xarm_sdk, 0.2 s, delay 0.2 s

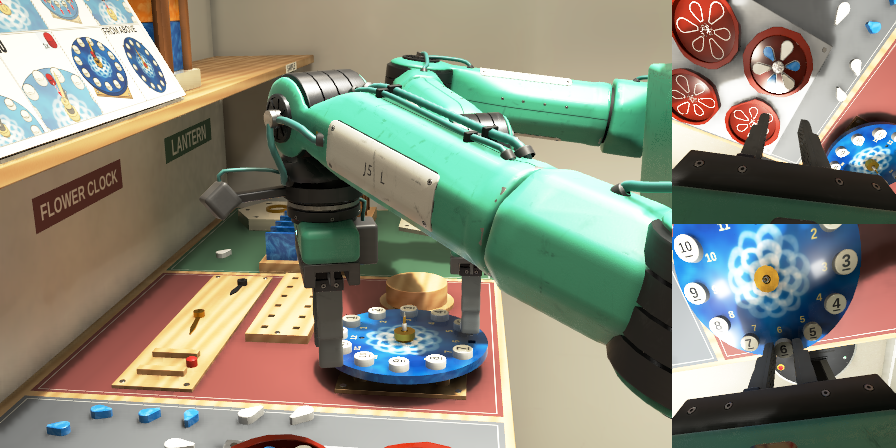R 381 108 68, 0 -1 -100, 0 -100 1, 21. L 508 352 137, 0 0 -100, 28 -96 0, 36. Base. Camera 381 1021 435, 17 -95 -26, -99 -16 -3
right.set_servo_cartesian([381.1, 107.7, 67.8, 179.7, 0.0, 0.1])
right.set_gripper_position(163)
left.set_servo_cartesian([508.1, 352.1, 136.6, -179.9, 0.1, 16.0])
left.set_gripper_position(279)
base.move(0.0, 0.0, 0.0)

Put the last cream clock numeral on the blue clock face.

right.set_servo_cartesian([379.1, 110.6, 62.5, 179.9, 0.1, 0.1])
right.set_gripper_position(0)
left.set_servo_cartesian([508.4, 351.6, 136.7, -179.9, 0.1, 16.0])
base.move(0.1, 0.0, 0.0)
